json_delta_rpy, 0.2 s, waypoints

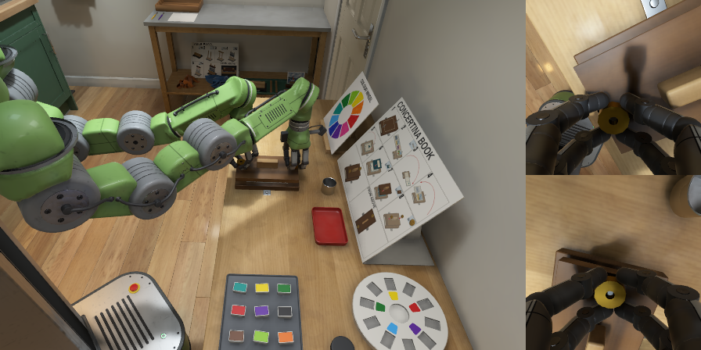R 703 -197 859, 0 0 -100, -44 -90 0, 8, tips 19 -13 145, 18 11 146, -18 8 145, -18 -8 145. L 575 -78 858, 0 1 -100, 36 -93 -1, 10, tips 18 13 146, 18 -12 146, -18 -9 146, -18 10 146. Base. Camera 92 -711 1539, 50 54 -68, 75 -66 3

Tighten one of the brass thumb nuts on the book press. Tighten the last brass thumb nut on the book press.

{"right": {"position": {"x": -0.4, "y": 0.6, "z": 1.8}, "rotation": {"roll": 0.1, "pitch": 0.0, "yaw": 19.4}, "grip": 0.16, "thumb": {"thumb_x": -1.0, "thumb_y": -5.5, "thumb_z": 1.1}, "index": {"index_x": 0.0, "index_y": 7.0, "index_z": 1.1}, "middle": {"middle_x": 0.0, "middle_y": 9.6, "middle_z": 1.7}, "ring": {"ring_x": 0.0, "ring_y": -11.9, "ring_z": 2.2}}, "left": {"position": {"x": -0.8, "y": 0.1, "z": 0.8}, "rotation": {"roll": -0.4, "pitch": 0.2, "yaw": 18.5}, "grip": 0.16, "thumb": {"thumb_x": 0.3, "thumb_y": 4.2, "thumb_z": 0.0}, "index": {"index_x": 0.0, "index_y": -6.1, "index_z": -0.1}, "middle": {"middle_x": 0.0, "middle_y": -8.3, "middle_z": 0.7}, "ring": {"ring_x": 0.0, "ring_y": 7.8, "ring_z": 0.6}}, "base": {"forward": 0.1, "left": 0.1, "turn_left": 0.0}}
